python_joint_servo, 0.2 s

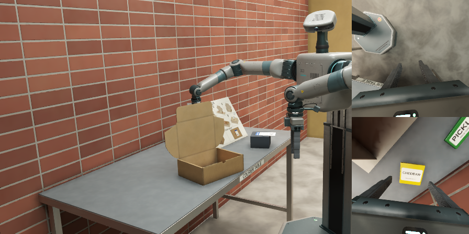R joints 100 73 -123 80 85 -72 116, 518 -704 76, -6 -21 -98, 95 -30 0, 128. L joints 110 62 -124 132 86 -72 41, 442 321 144, 0 0 -100, 45 89 0, 60. Torso joints 734. Base. Camera 1325 1564 624, -27 -94 -20, -96 29 -6
right.servo_j([1.739, 1.279, -2.155, 1.397, 1.487, -1.251, 2.027])
right.gripper.move(0.128)
left.servo_j([1.919, 1.077, -2.165, 2.295, 1.506, -1.249, 0.717])
left.gripper.move(0.060)
torso.move(0.734)
base.move(0.000, 0.000, 0.000)

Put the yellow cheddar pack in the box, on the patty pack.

right.servo_j([1.646, 1.261, -2.116, 1.366, 1.481, -1.199, 2.022])
left.servo_j([1.917, 1.077, -2.164, 2.295, 1.505, -1.250, 0.717])
